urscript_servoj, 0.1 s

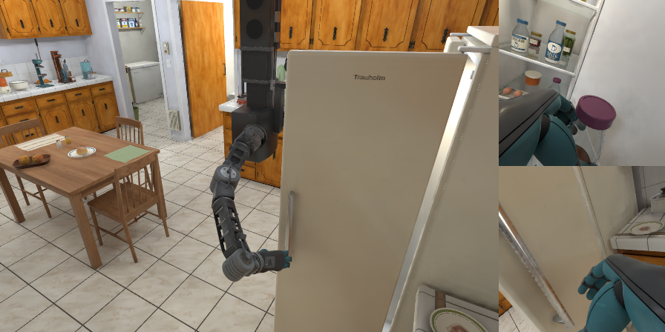R joints 49 85 -71 37 -20 105 128, 324 -661 1071, -27 75 -60, 94 33 0, 57, tips 15 11 124, 21 83 126, 4 83 125, -12 83 122. L joints 84 -13 -86 79 28 -64 134, 508 -342 1179, 17 -77 -61, -98 -21 -1, 51, tips 15 -14 124, 20 -79 125, 4 -81 125, -13 -79 121. Torso joints 503. Base. Camera 571 -1420 1824, -36 81 -45, 91 40 0
servoj([0.8473, 1.4833, -1.2431, 0.6450, -0.3480, 1.8279, 2.2328]) # right
rq_move(103) # right
set_thumb([0.015, 0.011, 0.124]) # right
set_index([0.021, 0.083, 0.126]) # right
set_middle([0.004, 0.083, 0.125]) # right
set_ring([-0.012, 0.083, 0.122]) # right
servoj([1.4629, -0.2223, -1.5025, 1.3788, 0.4863, -1.1148, 2.3324]) # left
rq_move(121) # left
set_thumb([0.015, -0.014, 0.124]) # left
set_index([0.020, -0.079, 0.125]) # left
set_middle([0.004, -0.081, 0.125]) # left
set_ring([-0.013, -0.079, 0.121]) # left
set_torso([0.503])
set_base([0.000, 0.000, 0.0000])

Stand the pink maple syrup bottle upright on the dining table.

servoj([0.8656, 1.4834, -1.2608, 0.6457, -0.3480, 1.8284, 2.2336]) # right
set_thumb([0.014, 0.010, 0.124]) # right
servoj([1.5907, -0.2106, -1.4945, 1.3920, 0.6128, -1.1274, 2.3337]) # left
rq_move(161) # left
set_thumb([0.018, -0.048, 0.116]) # left
set_index([0.021, -0.061, 0.122]) # left
set_middle([0.004, -0.069, 0.123]) # left
set_ring([-0.013, -0.075, 0.121]) # left
set_torso([0.501])
set_base([0.000, 0.000, -0.0003])
